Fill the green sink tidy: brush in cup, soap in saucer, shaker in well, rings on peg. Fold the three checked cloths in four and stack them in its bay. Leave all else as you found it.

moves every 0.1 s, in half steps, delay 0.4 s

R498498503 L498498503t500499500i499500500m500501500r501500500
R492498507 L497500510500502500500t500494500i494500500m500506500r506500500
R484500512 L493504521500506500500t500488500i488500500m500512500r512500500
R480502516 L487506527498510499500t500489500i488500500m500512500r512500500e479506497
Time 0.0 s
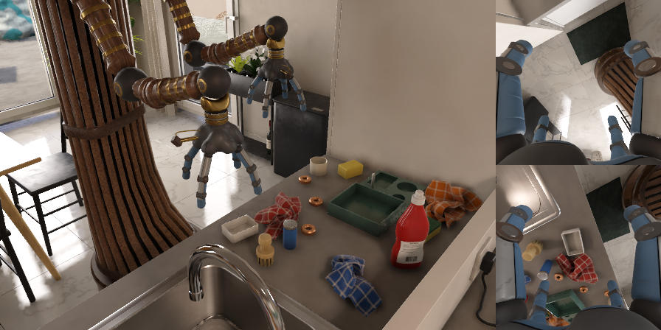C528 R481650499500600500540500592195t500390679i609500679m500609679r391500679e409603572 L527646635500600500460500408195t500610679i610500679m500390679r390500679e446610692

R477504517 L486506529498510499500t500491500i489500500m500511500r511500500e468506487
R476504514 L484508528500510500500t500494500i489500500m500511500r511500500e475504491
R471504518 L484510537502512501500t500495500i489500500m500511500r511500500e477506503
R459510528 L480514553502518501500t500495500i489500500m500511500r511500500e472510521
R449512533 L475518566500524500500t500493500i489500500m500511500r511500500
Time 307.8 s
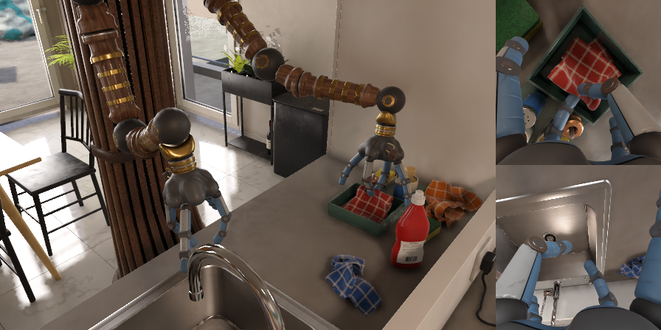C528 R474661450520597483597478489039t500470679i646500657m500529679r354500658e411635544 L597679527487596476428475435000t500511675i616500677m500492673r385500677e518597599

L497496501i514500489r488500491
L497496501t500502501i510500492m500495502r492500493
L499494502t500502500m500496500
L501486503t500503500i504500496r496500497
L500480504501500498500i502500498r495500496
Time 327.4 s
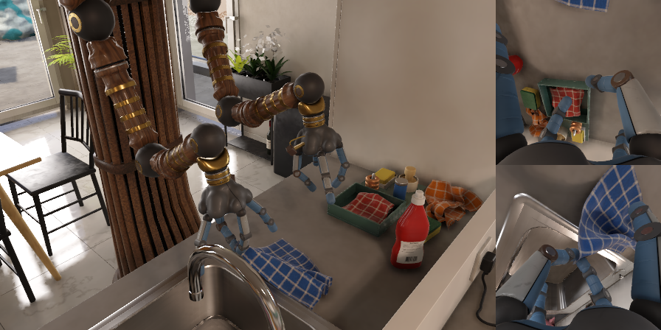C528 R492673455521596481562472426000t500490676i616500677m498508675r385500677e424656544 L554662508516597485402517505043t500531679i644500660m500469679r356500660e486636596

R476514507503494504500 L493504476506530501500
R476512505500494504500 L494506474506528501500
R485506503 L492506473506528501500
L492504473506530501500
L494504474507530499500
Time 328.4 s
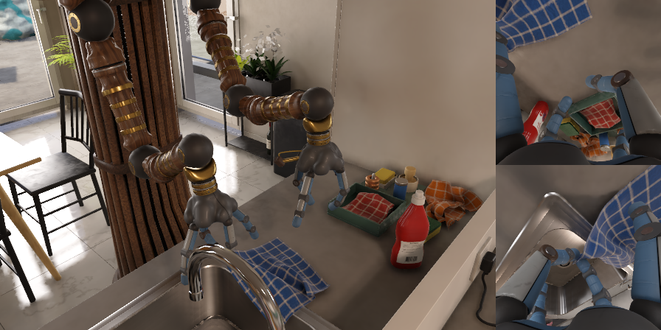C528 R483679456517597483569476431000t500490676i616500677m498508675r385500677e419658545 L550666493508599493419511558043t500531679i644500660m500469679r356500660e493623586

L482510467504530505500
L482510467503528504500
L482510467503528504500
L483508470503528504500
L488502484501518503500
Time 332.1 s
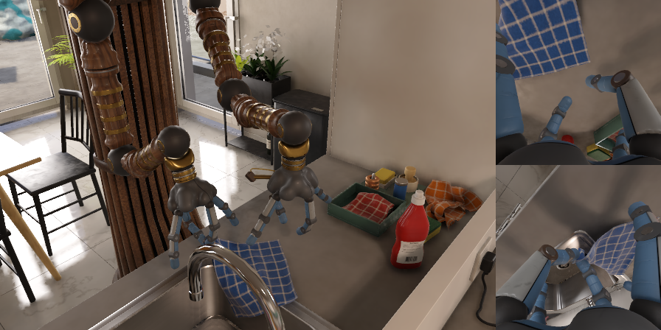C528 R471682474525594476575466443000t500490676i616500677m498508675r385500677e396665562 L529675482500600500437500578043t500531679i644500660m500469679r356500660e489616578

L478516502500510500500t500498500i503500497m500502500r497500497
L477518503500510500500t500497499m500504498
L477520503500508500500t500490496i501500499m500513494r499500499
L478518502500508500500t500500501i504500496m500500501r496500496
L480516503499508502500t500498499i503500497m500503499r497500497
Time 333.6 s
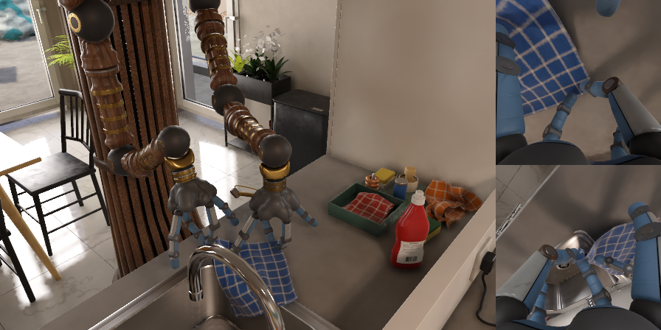C528 R471682474525594476575466443000t500490676i616500677m498508675r385500677e396665562 L517690481500600500452500587015t500517679i637500665m500483678r363500665e484621581

Li505500496r495500496
Lt500501501i505500496m500499501r495500496
Li505500496r496500496
L500502504i504500496
R501498503 L502504505500498500500t500502500r497500497
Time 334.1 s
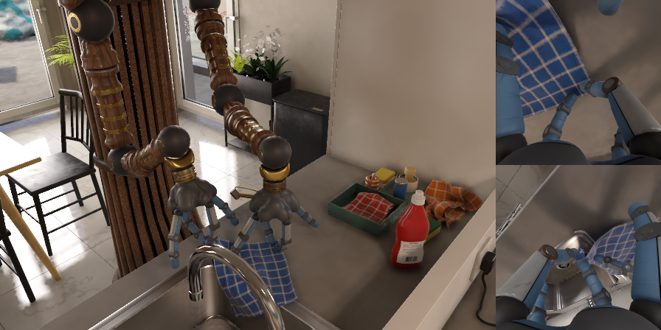C528 R471682474525594476575466443000t500490676i616500677m498508675r385500677e396664562 L517691481500600500452500587015t500517679i639500663m500483678r360500663e484621581

R510500506500498500500 L506504517500494500500
R520502509501496503500 L513504530500488500500m499499501
R524500511 L517504535500484500500
R522500510499496502500 L517502535500484500500
R522500510 L516502537500486500500
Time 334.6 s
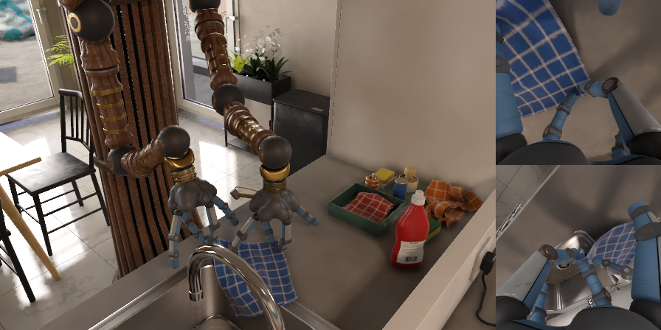C528 R471682474525594476575466443000t500490676i616500677m498508675r385500677e396664562 L517691481500600500451500587015t500517679i645500659m500483679r357500661e484621581

R522500510500496500500 L515504534500486500500t500501501
R524500511499496502500 L515504534502484501500m498498501
R524500511501496503500 L515504534502484501500
R522500510 L517504535502486501500m498497501
R522502510499498502500 L517504535503486499500
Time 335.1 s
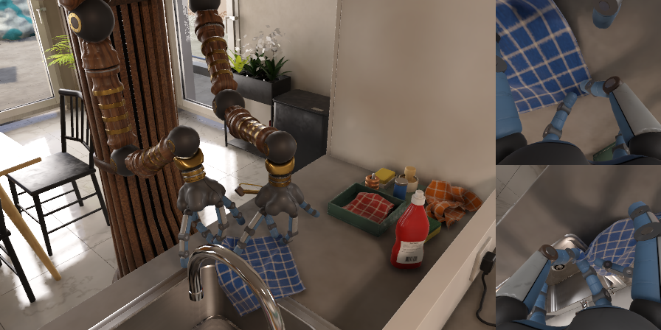C528 R477682476524594477577467445000t500490676i616500677m498508675r385500677e399664561 L522691489500600499440501580015t500518678i646500658m501483679r356500660e484628587

R522502510499496502500 L515504534501484498500t500502502
R522500510499496502500 L515502534500484500500m499497502
R523500513499496502500 L513504535502486501500
R522500514502496501500 L510504535502488501500
R519500515502496501500 L510504535500490500500
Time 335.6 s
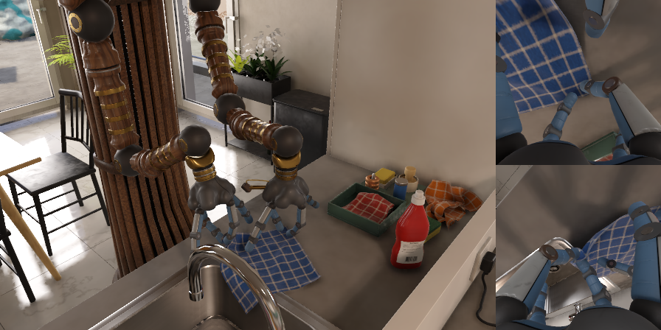C528 R484683478523595478579469448000t500490676i616500677m498508675r385500677e403664559 L526691497500600500429500571015t500517678i646500658m500483678r356500660e484634592

R519500515499496502500 L510504535501490498500
R518502517499496502500 L508504534503488499500e491512511
R518502517 L508506534502488501500t500503500m500499500
R519500515501498503500 L508504534502490501500
R521500516501496503500 L510504535502490501500
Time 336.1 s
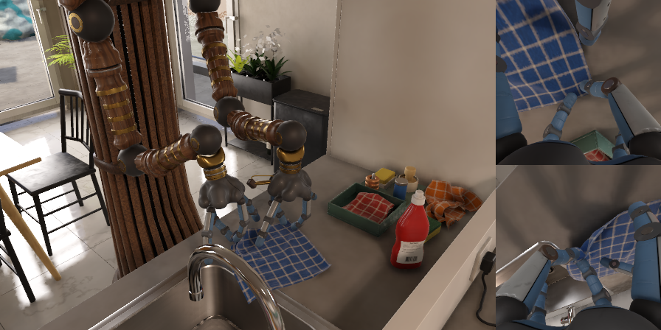C528 R490684481522595480582471451000t500490676i616500677m498508675r385500677e406663558 L530690506500600499420501561016t500517679i646500658m500482679r356500660e483640599

R521500516501496503500 L509504533500490500500
R516502516 L507504533500490500500t500501501
R504502518500498500500t500515490 L496504532503492499500
R490502522498498499500 L485504531503494499500
R482502524 L481504530500494500500
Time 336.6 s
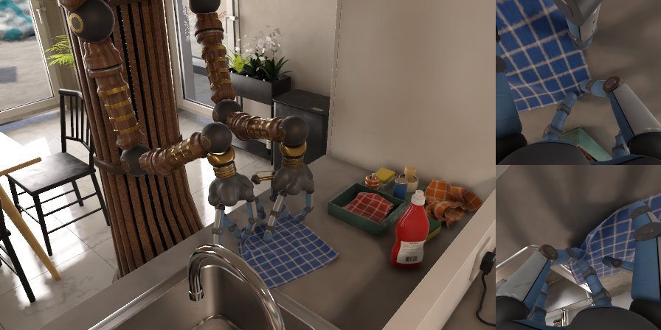C528 R496685485521596481584473453000t500490676i616500677m497508675r385500677e409663558 L532691514500600500415500553017t500519679i646500658m500482679r356500660e482643603

R482500524499500497500 L481504530
R483502522499500497500 L479504529502496501500
R483502522498500499500 L479504529502494501500
R483502522498500499500 L480504528m499499501
R484502521 L483504527502496501500
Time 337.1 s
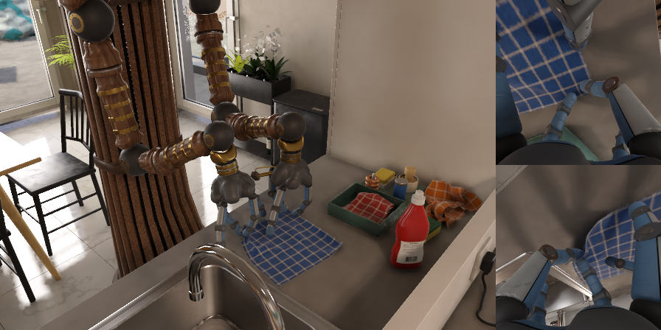C528 R495686489520596480585473455000t500490676i616500677m497509675r385500677e406663560 L531691521501600499411501546016t500518679i646500658m500482679r356500660e479647609

R490502513498500499500 L488504518
R497498505
hold
L500504504
hold
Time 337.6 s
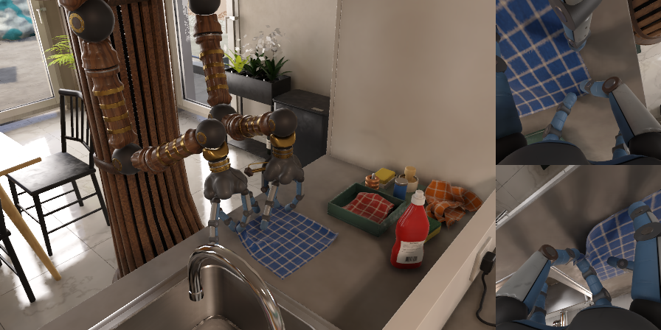C528 R491687496522595479584471455000t500490676i616500677m497509676r385500677e398665564 L525690529501600500409501542016t500518679i646500658m500482679r356500660e476652615

Lm500499501
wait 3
Lm500498501
hold
hold
Lt500501502
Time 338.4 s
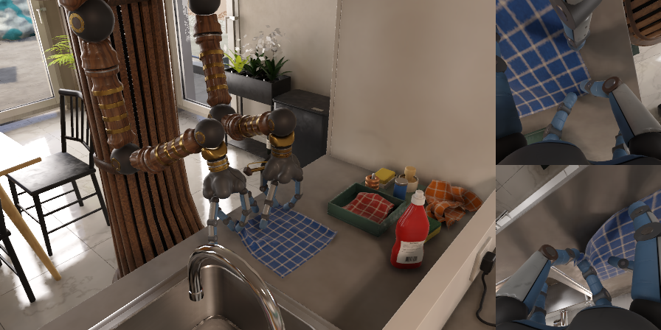C528 R490686496522595479584470455000t500490676i616500677m498509676r385500677e398665564 L525690529500600500409500542016t500518679i646500658m500483679r356500660e476652615

hold
hold
Lt500502501
hold
hold
Lt500503500
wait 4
L498504503
Lt500501501
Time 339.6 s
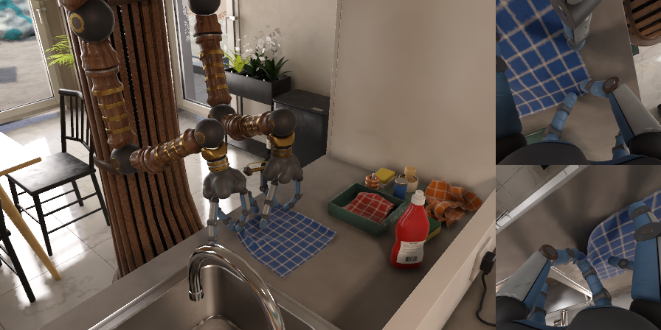C528 R490686496522595479584470455000t500490676i616500677m498509676r385500677e398665564 L525690529500600500409500542016t500518679i646500658m500482679r356500660e476652615

hold
hold
hold
hold
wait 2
Lt500501501m501498501
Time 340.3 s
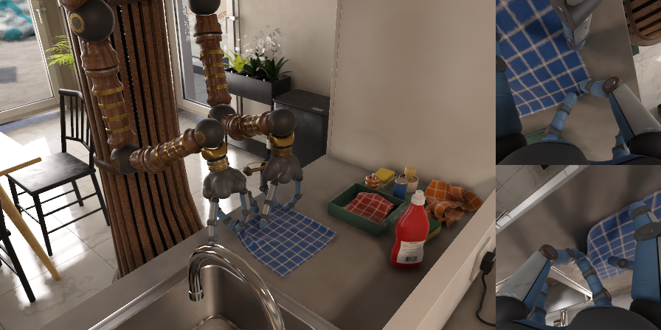C528 R490686496522595479584470455000t500490676i616500677m498509676r385500677e398665564 L525690529500600500409500542016t500518679i646500658m500482679r356500660e476652615

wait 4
R492500502500502500500
R485502503
R481502501501502498500
R481502501501504498500
R481502501
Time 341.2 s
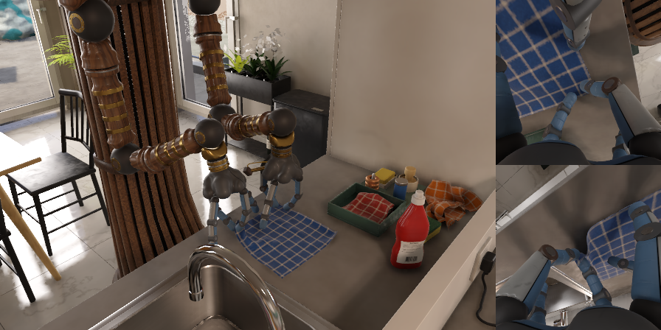C528 R490686496522595479584470455000t500491676i616500677m498509676r385500677e398665564 L525690529500600500409500542016t500518679i646500658m500482679r356500660e476652615

R483502502500502500500 Lt500502500
R489500503
hold
hold
Lt500501501m500498501
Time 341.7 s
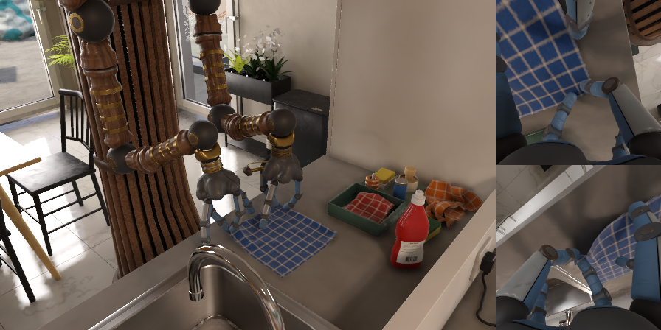C528 R485687495522595479583470453000t500491676i616500677m498509676r385500677e393665566 L525690529500600500409500542016t500518679i646500658m500482679r356500660e476652615

hold
Lt500500501
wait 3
Rt500513492i502500499m501479485r498500499
Rt500504497i513500493m501490493r488500494
Rt500493501i522500487m501505500r481500489
Rt500489503m501511502r476500486
Rt500488504i516500489m501513504r480500486
Rt500493502i512500491m501509503
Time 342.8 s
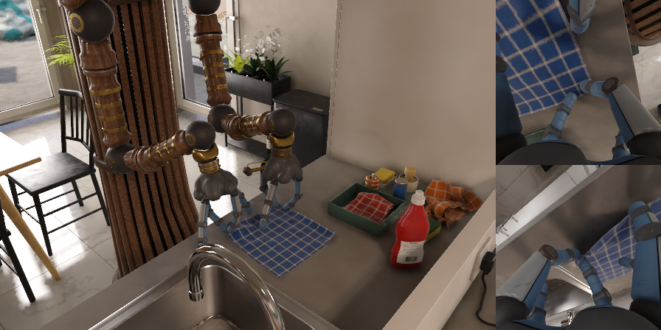C528 R484688495522595479583470452000t500491676i617500677m499510676r384500676e393665566 L525690529500600500409500542016t500517679i646500658m500482679r356500660e476652615

Rt500498500m500503501r496500496
Rr495500496
Rt500501500 Lt500502500
Ri502500498
Lm500499501
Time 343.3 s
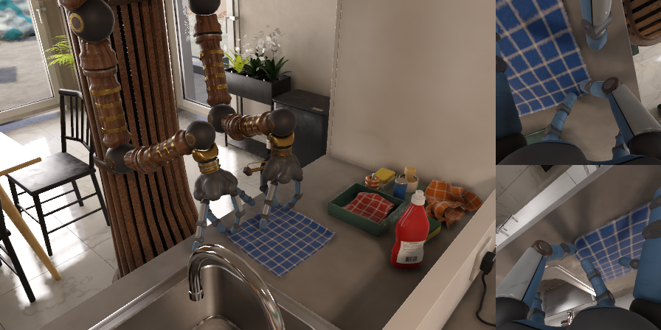C528 R484688495522595479583470452023t500479679i644500660m500521679r359500662e393665566 L525690529500600500409500542016t500517679i646500658m500482679r356500660e476652615

R495498502t500496500m500504500 L498502503t500507500m500493500
R487494499 L498496503t500514500m500486500
R482492499i503500497m500503500 L501490503t500518500m500480500
R479492500 L502486501t500512500m500488500
R482492499 L499488502t500502500m500496500
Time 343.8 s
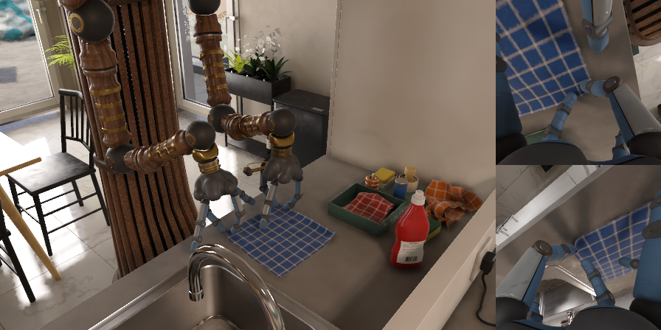C528 R484687495522595479583470452023t500479679i644500660m500522679r354500657e393665566 L525691529500600500409500542018t500520678i646500658m500482678r356500660e476652615

Lt500497500m500502500
Lt500496500
L501500503
hold
R498498503
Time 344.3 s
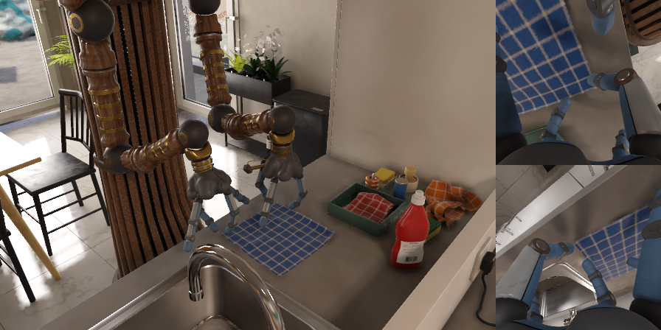C528 R480686494522595479583470452029t500476679i644500660m500524679r354500657e391665567 L525688529500600500409500542048t500534678i646500658m500467678r356500660e476651615

Lm500500501
L499498502
hold
hold
hold
R501490503e501490498 L499490502e498490499
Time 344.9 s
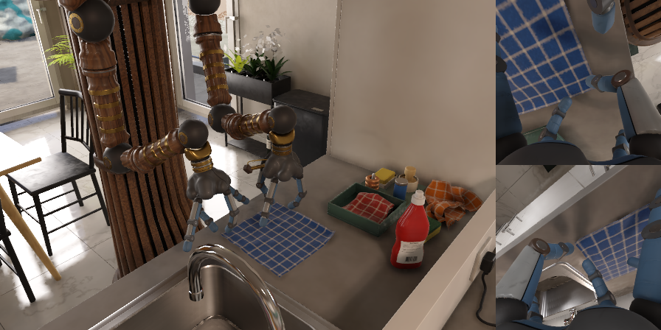C528 R480686495522595479583470452029t500476679i644500660m500524679r354500657e391665567 L525688529500600500409500542045t500532678i646500658m500468679r356500660e476651615

R501474503e501474498 L499474502e498474499
R500458504e504462497 L501458503e501460498
R498450503e504458497 L500452504e502458497
R499450502e506460497 L500450504e500458496
R501456503e505460498 L499456502e500458496
R501468503e500460500 L499468502e500460500
R501484503e497474501 L499484502e501474503
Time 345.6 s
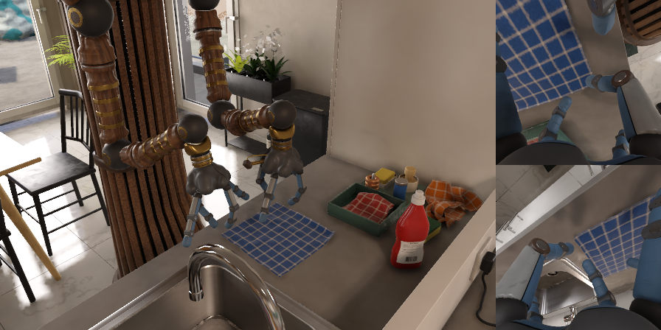C528 R480679495522595479583470452029t500476679i644500660m500524679r354500657e391658567 L525682529500600500409500542044t500532678i646500658m500468679r356500660e476644614

hold
hold
L501498503
hold
R501500503t500497500m500503500 L501498503
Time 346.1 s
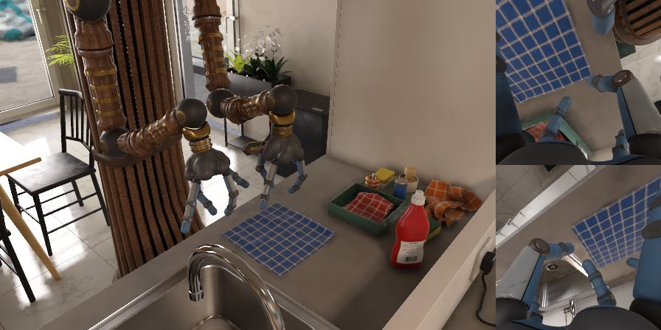C528 R480671495522595479583470452029t500476679i644500660m500524679r354500657e391650567 L525673528500600500409500542044t500532678i646500658m500468679r356500660e476636614

R515506490504502505500t500493500m500507500 L511504492498504499500
R532514476509506509500 L522512480498510499500
R541518468512506511500 L526514473500512500500
R541518468512506511500 L526514473500512500500
R540516470510506510500 L526512473498510499500
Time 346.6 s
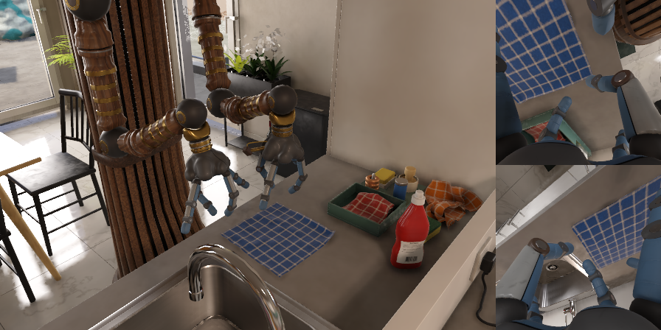C528 R481672494521596480583472451035t500472679i644500660m500527679r354500657e393650566 L526674528500600500410500543044t500532678i646500658m500468679r356500660e477636614

R539514471510506510500 L524512477498510499500
R539516471510506510500 L526512478498512499500
R540516470510506510500 L527514476498512499500
R540516470510508510500 L526514473497512501500
R537518470510506510500 L525514475497510501500
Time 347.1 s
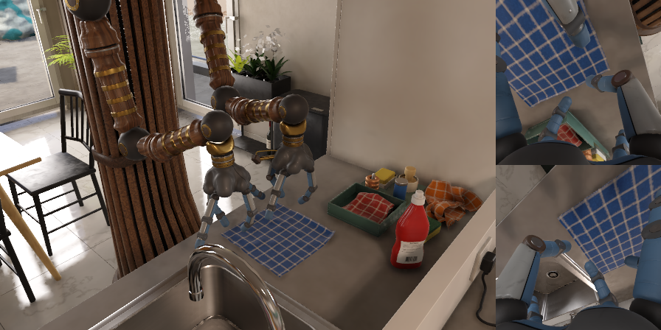C528 R492678484509599490582487444043t500469679i644500660m500531679r354500657e413647555 L534679520500600500415500553044t500532678i646500658m500468679r356500660e482631607

R523520483506504506500 L517516486498506499500
R508520498 L504522497
R497522505 L497522505
R497522505 L497522505
R500514504 L498514503
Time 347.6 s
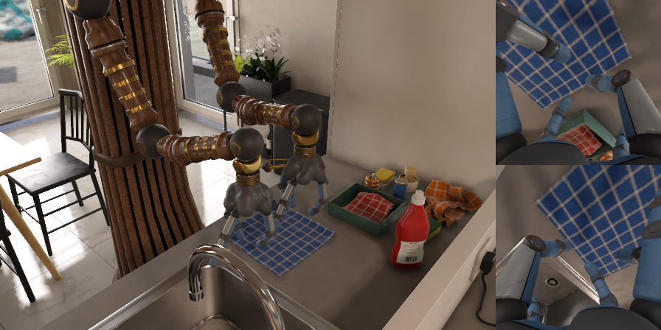C528 R501683476500600500579500439043t500469679i644500660m500531679r354500657e427641547 L540683513500600500421500561044t500532678i646500658m500468679r356500660e486626602

R501504503
hold
hold
R499500502 L500502504
R499506502 L501508503
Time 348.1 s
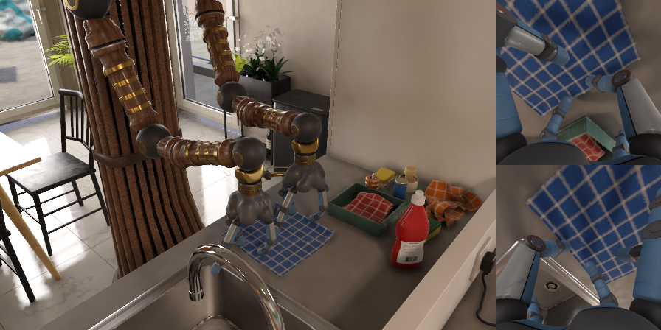C528 R501689477500600500579500438043t500469679i644500660m500531679r354500657e427641547 L540688513500600500421500561044t500532678i646500658m500468679r356500660e487626602

R501508503 L501510503
R501506503 L499506502
L499502502
R498500503
L500500504
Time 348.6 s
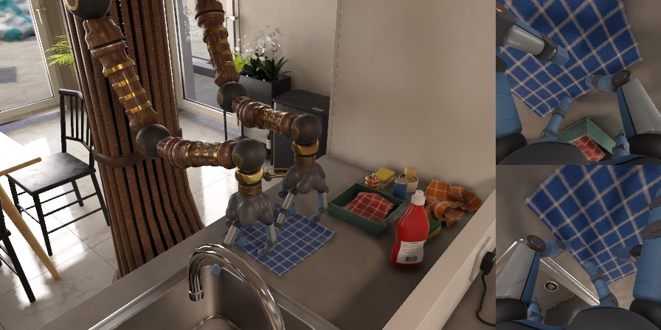C528 R502690476500600500579500438043t500469679i644500660m500531679r354500657e427641547 L540690513500600500421500561044t500532678i646500658m500468679r356500660e487626603

hold
Rt500502500i502500498m500498500 Lt500498501m500503500r498500498
Rt500508500m500492500 Lt500492501m500509500
Rt500511500m500488500 Lt500488500m500512500
Rt500511500m500488500 Lt500488500m500512500
Rt500504498m500493497r501500501 Lt500492496i498500502m500512494r498500499
Rt500512494i499500500m500483490r505500504 Lt500485492i493500506m500522488r502500502
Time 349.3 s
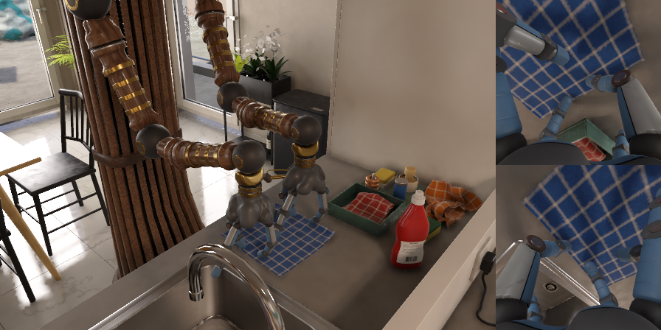C528 R502691476500600500579500438042t500469678i643500660m500531679r354500657e427641547 L540690513500600500421500561043t500531679i646500658m500469679r356500660e487626603

Rt500518490i496500503m500474484r507500506 Lt500482489i492500506m500526483r506500505
Rt500517491i493500505m500476486r508500506 Lt500485492i492500506m500520488r508500506
Ri494500504m500484491r508500506 Li492500506r508500506
Ri497500502m500485490r508500506 Lt500491495i492500505m500512492r508500506
Ri499500500m500485490r508500505 Lt500493496i492500505m500509494r508500505
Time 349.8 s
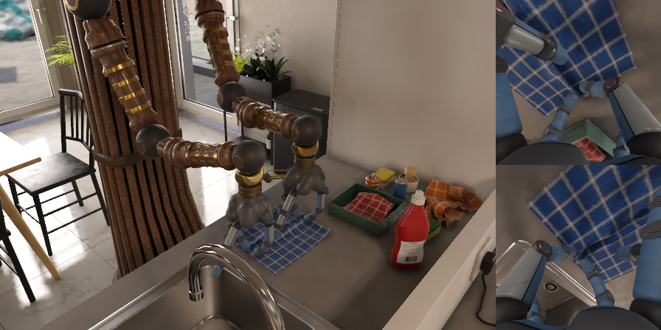C528 R502691476500600500579500438006t500486675i640500663m500511673r357500660e427641547 L540691513500600500421500561000t500511674i642500661m500492672r358500661e487626603

Rt500511494m500486491r508500505 Lt500494497i492500505m500507496r508500505
Rm500487491r508500505 Lt500495497i492500505m500505497r504500502
Rt500510494i504500497m500487492r508500505 Lt500507505i518500487m500488508r482500486
Rt500509495m500488493r509500505 Lt500507504i520500486
Rt500508496m500490494r508500504 Lr485500489
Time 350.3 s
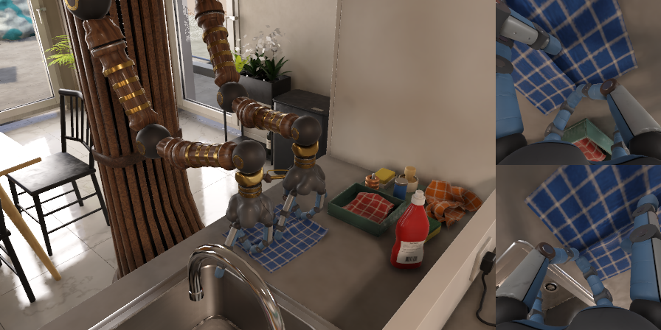C528 R502691476500600500579500438000t500488675i626500673m500507673r369500669e427641547 L540691513500600500421500561000t500509674i629500669m500495671r371500671e487626603

Rt500507496m500491495r506500503 Lr494500495
Rt500506497m500493496r505500502 Lt500502501
Rt500504497m500495497 Lm500498501
Ri507500496r501500500 Lt500499501m500501501
Rt500511493i508500495m500486491r497500499 Lt500495500m500504500
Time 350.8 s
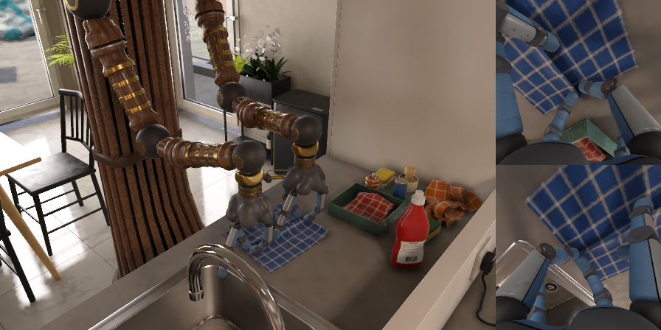C528 R502691476500600500579500438000t500488676i623500675m500508673r380500675e427641547 L540691513500600500421500561011t500515678i645500659m500485678r356500659e487626603

Rt500514492i507500496m500482488r498500499
Lt500495500m500505500
Rt500514491i501500499r502500501 Lt500495500m500504500
Rt500514491 Lt500495500m500505500
Ri498500501 Lt500494499m500506501
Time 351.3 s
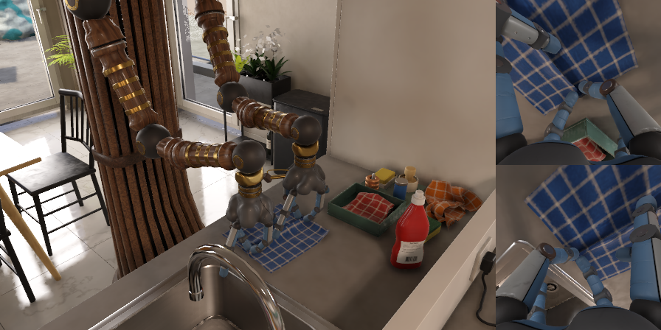C528 R502691476500600500579500438000t500488676i628500672m500507673r382500676e427641547 L540690513500600500421500561005t500512679i646500658m500488679r354500658e487626603

Ri496500502 Lt500497499
Ri496500502m500482487 Lt500488494i498500501m500514492r503500502
Ri496500502 Lt500480488i495500505m500524482r507500506
Ri495500502 Lt500474484i493500506m500532475r508500506
Ri495500502 Li492500506r508500506
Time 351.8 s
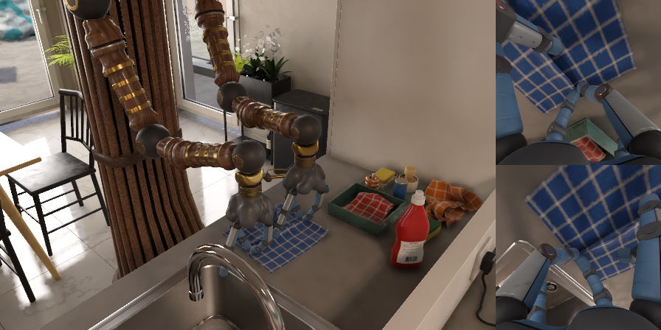C528 R501691476500600500579500438000t500489676i627500672m500508674r384500677e427641547 L541690513500600499421501561000t500510681i646500658m500491681r354500658e487626603

Ri495500502 Lt500479486i492500506m500528479r508500506
Ri495500502 Li492500506r508500505
Li492500505r508500505
Li492500505r508500505
Li492500505r508500505
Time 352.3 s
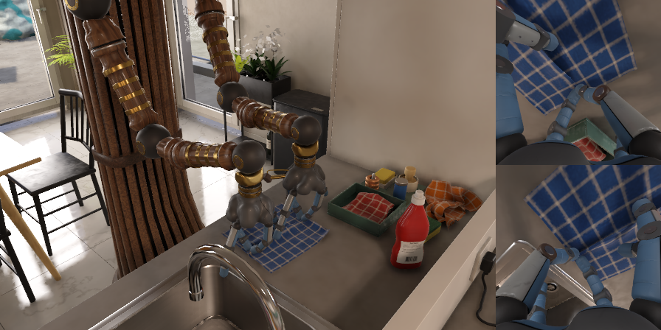C528 R502691476500600500579500438000t500489676i620500675m500508674r384500677e427641547 L540690513500600500421500561000t500506679i637500665m500495678r363500665e487626603

Lt500478485i492500505r508500505
Li492500504r509500504
Li495500502r508500504
Li497500501
Li496500502
